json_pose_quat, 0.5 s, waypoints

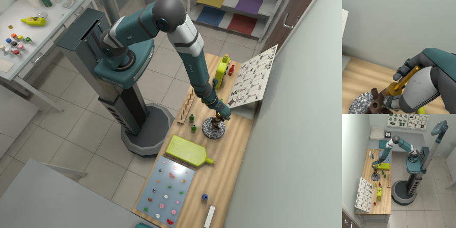R 586 31 266, 2 24 -97, 95 -31 -6, 34, tips 15 22 125, 21 70 126, 5 70 125. Base. Camera 550 -421 1163, -21 35 -91, 91 41 -6
{"arm": {"position": [0.586, 0.031, 0.266], "rotation": [0.092, -0.806, -0.579, -0.078], "gripper": 0.034, "thumb": [0.015, 0.022, 0.125], "index": [0.021, 0.070, 0.126], "middle": [0.005, 0.070, 0.125]}, "base": [0.000, 0.000, 0.000]}

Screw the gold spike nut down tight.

{"arm": {"position": [0.583, 0.033, 0.263], "rotation": [-0.167, -0.460, -0.865, 0.114], "gripper": 0.033, "thumb": [0.016, 0.022, 0.125], "index": [0.021, 0.071, 0.126], "middle": [0.004, 0.070, 0.125]}, "base": [0.000, 0.000, 0.001]}
